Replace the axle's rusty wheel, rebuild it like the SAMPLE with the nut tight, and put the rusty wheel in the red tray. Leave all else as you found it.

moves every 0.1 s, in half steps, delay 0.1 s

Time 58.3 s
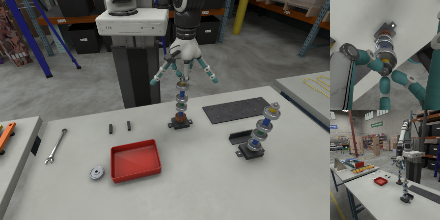C543 R516586384500600500512500599021t500482632i610464632m511515633r489515632l390464632e474453446

R498498502500604500500i504499496r500500501
R498498502500604500500i503499497
R500498502500604500500i503499497
R500498502500604500500
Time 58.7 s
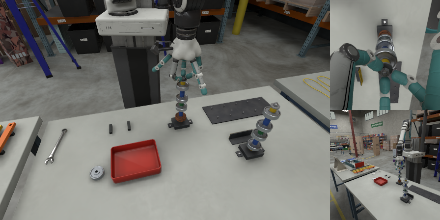C543 R516586384500600500579500561021t500482632i611464631m511515633r489515633l388464630e474453446

R497498504500604500500i503499497
R498498502500604500500
R498498502500604500500
R498498502500604500500
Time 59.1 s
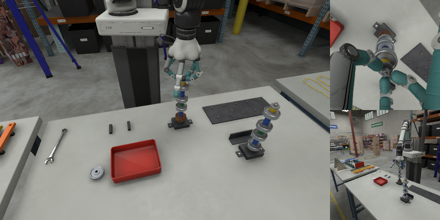C543 R516586384500600500599500487021t500482632i611464630m511515633r489515633l388464629e474453446

R498498502500604500500
R498498502500604500500
R498498502500604500500
R498498502500604500500
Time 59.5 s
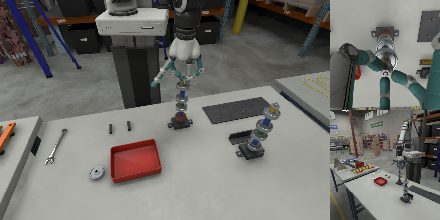C543 R516586384500600501560501420021t500482632i612464630m511515633r489515633l388464629e474453446

R498498502500604500500
R497498504498604500500
R497498504498604500500
R500498502500604500500
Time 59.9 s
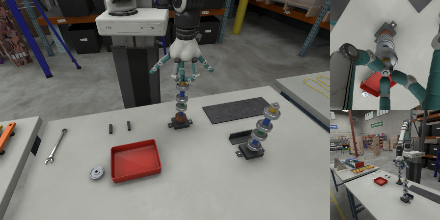C543 R516586384500600500486500401021t500482632i612464630m511515633r489515633l388464629e473453446

R500498502500604500500
R498498502500602500500
R497498504500602498500
R497498504500604500500
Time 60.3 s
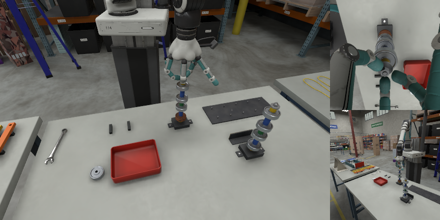C543 R516586384500600500420500440021t500482632i612464630m511515633r489515633l388464629e473453446

R498498502500604500500
R498498502498604500500
R498498502498604500500
R499496504500604500500
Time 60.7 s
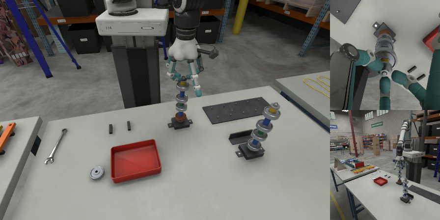C543 R516586384500600500401500514021t500482632i612464630m511515633r489515633l388464629e473453446

R500498502500604500500
R498498502500584500500
R498498502500544500500
hold
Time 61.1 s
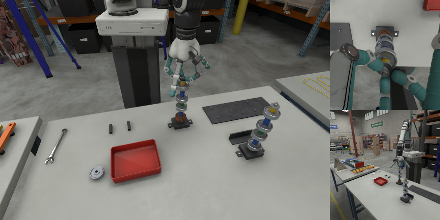C543 R516586384500600500425500567021t500482632i612464630m511515633r489515633l388464629e474453446

hold
Rt500501501i501500499m499499500r501499500
Rt500504501m497496500r503496500
Rt500505500
Rt500505500m497496500r503495500
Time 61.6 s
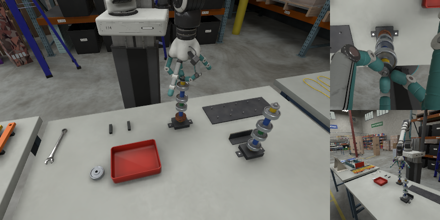C543 R516586384500600500426500567015t500485633i611464631m509513633r491512633l388464629e474453446

Rt500505500m497496500r503495500
Rt500500499m497496500r501499500
Rt500502498m499499499r501499498
Rt500504496i501499499m498498497r502497496l502501502
Rt500506496i497501502m498497496r503496496l505502505
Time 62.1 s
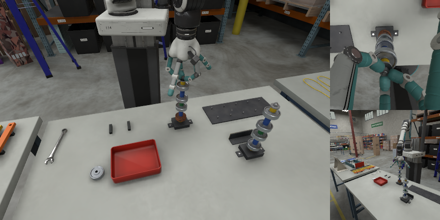C543 R516586384500600500425500567011t500486633i610464632m507510633r492511633l388464630e474453446

Rt500505497i495502505l506502505
R497498504500494500500i493502506l506502505
R497498504500460500500i494502505l506502505
R498496502500420500500i494502505l506502505
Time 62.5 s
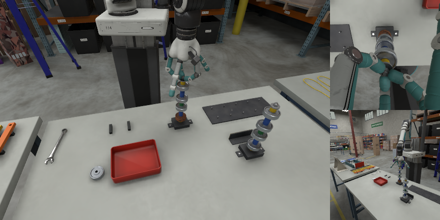C543 R516586384500600500418500557010t500487633i605466637m507510632r492510633l394466635e474453446

R498496502500400500500i496501503l506502504
R498498502500396498500t500505496m498496497l506502504
R498498502500396498500t500506496r504497497l506501504
R498496502500396500500i499500501l507502504
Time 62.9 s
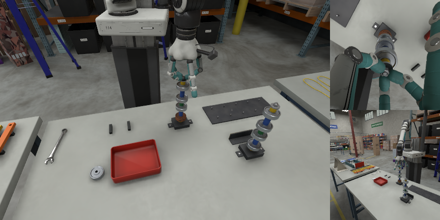C543 R516586384500600500401500483009t500487632i601467639m507511632r492509633l401468640e474453446

R498498502500396500500
R498498502500396500500l503501501
R498498502500396500500m498495496l503501501
R498498502500396500500l503501501
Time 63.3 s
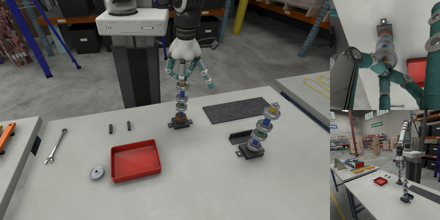C543 R516586384500600500442500418009t500487632i600467640m507511632r493510632l407470643e474453446

R498498502500396498500l504501502
R498496502500396498500
R498496502500396500500
R500498502500396500500
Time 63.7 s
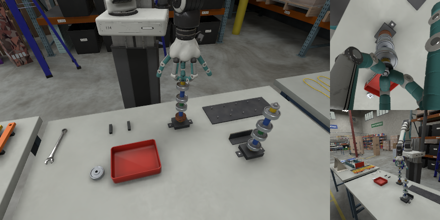C543 R516586384500600500517500401009t500488632i600467640m508511632r493510632l411471645e473453446

R499498504500396500500
R497498504500396500500
R497498504500396500500
R497498504500396500500
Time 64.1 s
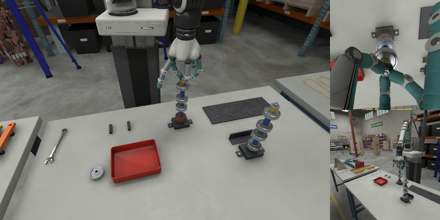C543 R516586384500600501582500443009t500488632i600467640m508511632r493510632l411471645e474453446

R497498504500396500500
R497498504500396500500
R497498504500396500500
R497498504500396500500
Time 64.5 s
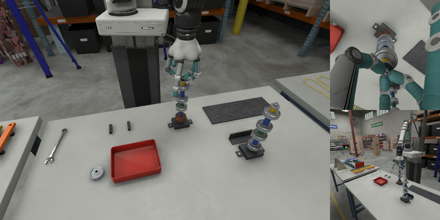C543 R516586384499600501598500518009t500488632i600467640m508511632r493510633l411471645e474453446

R497498504500396500500
R497498504500396500500
R497498504500396500500
R495498503500396498500
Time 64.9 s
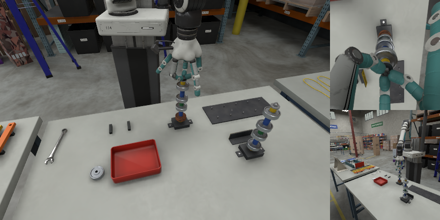C543 R516586384499600500557500582009t500488632i600467640m508511632r493510633l411471645e474453446

R495498503500396498500
R495498503498396500500
R498498502498396500500
R496498501500420500500
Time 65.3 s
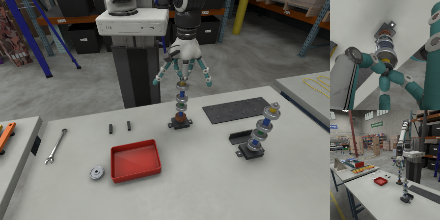C543 R516586384500600500482500598009t500488632i600467640m507511632r492510633l411471645e474453446

R496498501500462500500
R496498501500490500500
hold
hold
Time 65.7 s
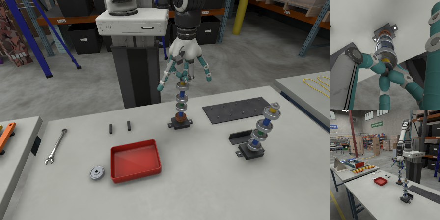C543 R516586384499600500465500594011t500486633i600467640m507511632r491510633l411471645e474453446

Rt500502498m499497498r502499498
Rt500499500m500499500r500499500
Rm500501500r500501500
Rm501501500r500501500
R498500502t500499500r500501500
Rm501501500r500501500
Rt500495499m503503499r498504499
Rm503503500
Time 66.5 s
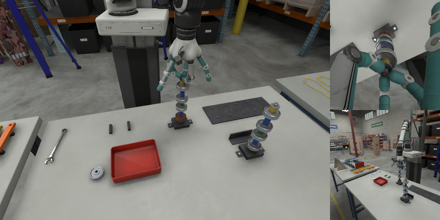C543 R516586384499600500465500594015t500485633i600467640m509513632r491512633l411471645e474453446

Rt500497500m502502500r498503499
Ri506498495l488496494
R498496502500524500500i509497492l485495491
R498496502500566500500i510497492l483495488
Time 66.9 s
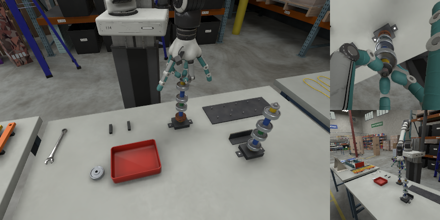C543 R516586384499600500472500596021t500482633i603466637m511515632r489515632l401468641e474453446

R498498502500594500500i509498493l489497491
R500498502500602500500i506498495l490497492
R500498502498604500500m500500501l493498494
R497498504498606500500
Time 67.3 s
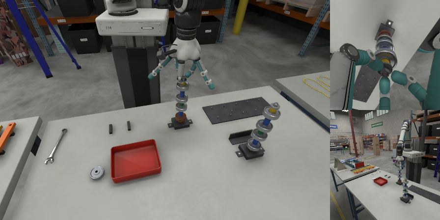C543 R516586384499600500545500590021t500482633i612463630m511515632r489515632l393465634e474453446

R497498504500606500500l496499497
R498498502500604500500l495498495
R498498502500604500500l494498494
R498498502500604500500l496499497
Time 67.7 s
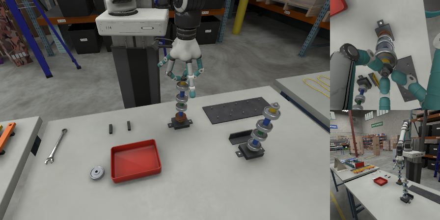C543 R516586384499600500595501531021t500482633i612463630m511515633r489515632l389464631e474453446

R498498502500604500500
R500498502500604500500
R500498502500606500500
R498498502498606500500
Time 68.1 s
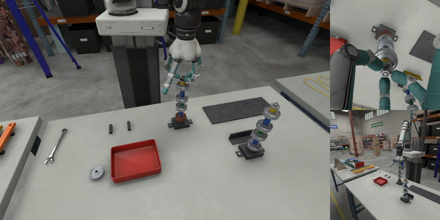C543 R516586384500600501589501454021t500482633i612463630m511515633r489515632l388464630e474453446

R498498502498604500500
R497498504500604498500
R497498504500604498500
R498498502500604500500
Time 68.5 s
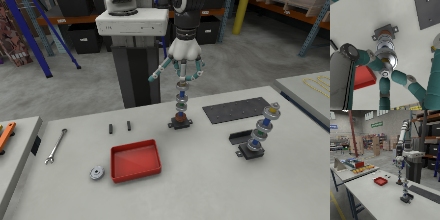C543 R516586384501600500529500404021t500482633i612463630m511515633r489515632l388464631e473453446

R498498502500604500500
R498498502500604500500l498499498
R498496502500604500500
R498498502500604500500
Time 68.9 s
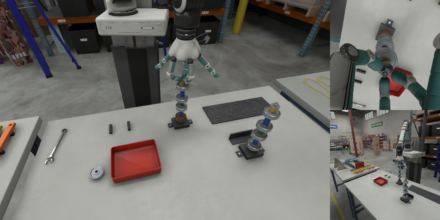C543 R516586384500600500453500412021t500482633i612463630m511515633r489515632l388464630e473453446

R497498504500606500500l500500499
R497498504500606500500
R500498502500604500500
R500498502498588500500
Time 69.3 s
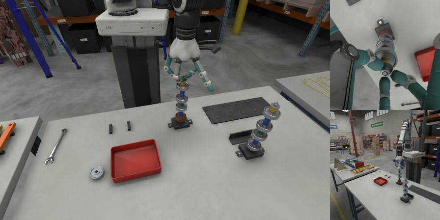C543 R516586384500600500404500472021t500482633i612463630m511515633r489515632l388464629e474453446

R498498502498548500500l500500501
hold
Rl500500501
hold
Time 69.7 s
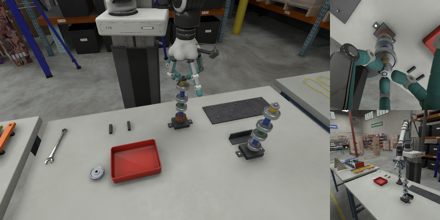C543 R516586384500600499400500493021t500482633i612463630m511515633r489515632l387464629e473453446

R498498502500500500500t500503500m498497500r502498501
R497498504500502500500t500505500m497496500r503497501
R497498504500504500500t500505500m497495500r503496500
Rt500505500m497495500r503496500
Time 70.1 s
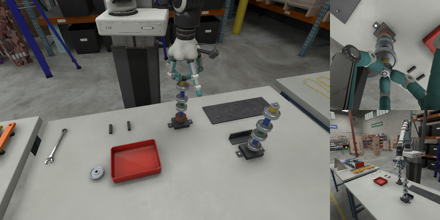C543 R516586384500600500400500495014t500485633i612463630m508512633r491512633l388464630e473453446

R500498502500484500500t500500499m497495500r503495500
R498498502500444500500m500500499r503496500
R498498502500410500500t500502498m498498497r501499498
R500498502500398500500t500506497i498501501m497497496r502498496l501500501
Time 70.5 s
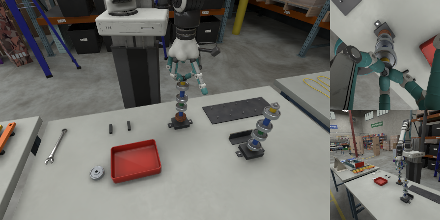C543 R516586384500600500409500458011t500485633i612463630m508510633r492510634l388464630e473453446

R500498502500398500500t500508496i495502505m497495496r503497495l504501504
R498498502500398500500i494502505l507502506
R498498502500398500500i494502505l507502506
R498496502500398500500i494502505l506502505
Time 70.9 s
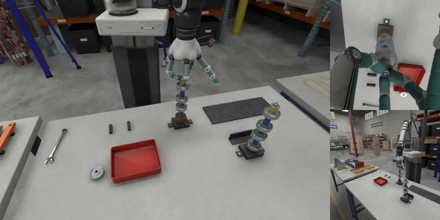C543 R516586384500600500464500407009t500487632i607465634m507511633r492510632l394465635e474453446

R498496502500398500500i494502505m498494496l506502504
R498498502500396500500i494502504l505502503
R500498502500396500500i494502504l503501502
R500498502500398500500l506502503
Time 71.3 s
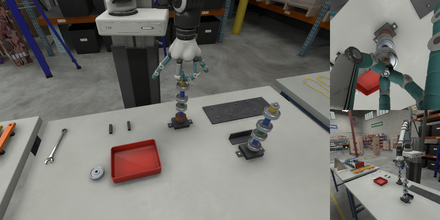C543 R516586384500600500540500409009t500488632i600468640m507511633r492509632l400468639e474453446

R497498504500398500500i495502503m499493496l507502504
R497498504500398500500
R497498504500398500500i495502503l506502503
R497498504500396500500
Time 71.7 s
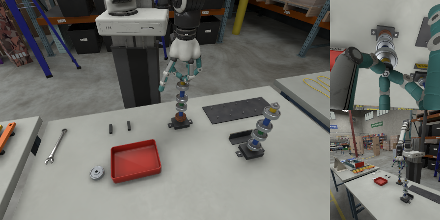C543 R516586384500600500593500463009t500488632i595469643m507511633r492509632l407470643e474453446

R497498504500396500500i496501502l504501502
R497498504500398500500
R497498504500398500500
R497498504500396500500
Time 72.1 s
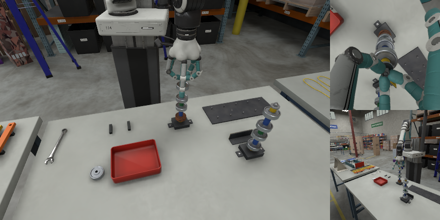C543 R516586384500600501592500539009t500488632i592470644m507511633r492509632l410471645e474453446

R497498504500396500500i498501501r504498498
R495498503498398500500
R495498503498414500500
R495498503500454500500
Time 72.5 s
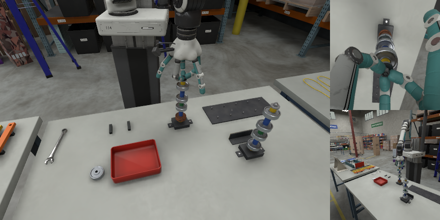C543 R516586384500600500543500590009t500488632i590471645m507511633r493510632l411471645e474453446

R495498503500486500500
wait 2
Ri502499498m499496498l497499498
Ri504498498l495499497
Ri505498497l494498497
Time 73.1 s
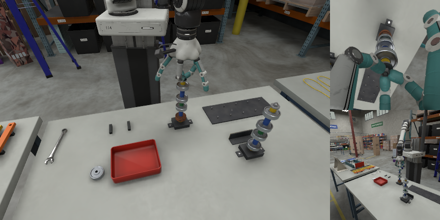C543 R516586384500600500536500593009t500488632i590471645m507511633r493510632l410470644e474453446

Ri505498497m499495497l494498497
Ri504499497l495498497
Ri505499497m499496498l496499497
Ri505498497
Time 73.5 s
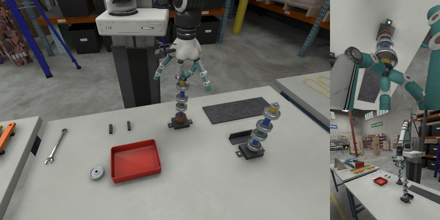C543 R516586384500600500537500593009t500488632i596469641m507511633r493510632l403468641e474453446

Ri505498497l496499497
hold
hold
R495488503
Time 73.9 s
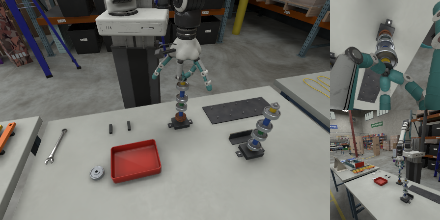C543 R516586384500600500537500593009t500488632i601467638m507511633r493510632l399467638e474453446

R497474504500500500500
R499460506500496500500
R507458509500494500500i503499498l495498496
R525478520500492500500
